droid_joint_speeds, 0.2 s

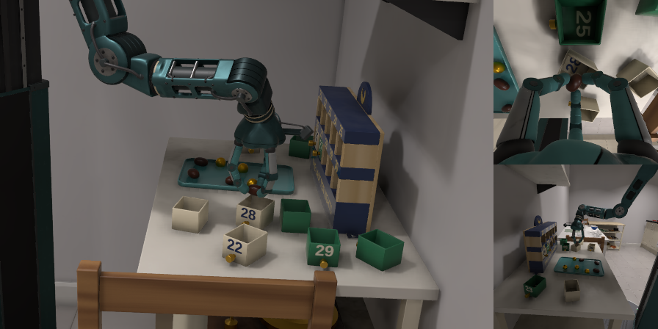R joints -8 17 80 40 -90 100, 475 130 79, 1 0 -100, 1 -100 0, 24, tips 0 -19 153, 17 10 152, -18 11 153. Torso joints 845. Base. Camera 1025 -971 583, -43 83 -35, 87 48 7

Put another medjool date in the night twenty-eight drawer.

[0.00, 0.02, -0.05, 0.02, 0.01, -0.02, 0.94, 0.000, 0.000, 0.000, 0.000, 0.000, 0.000, 0.000, 0.000, 0.000, 0.000, 0.000, 0.000, 0.00]
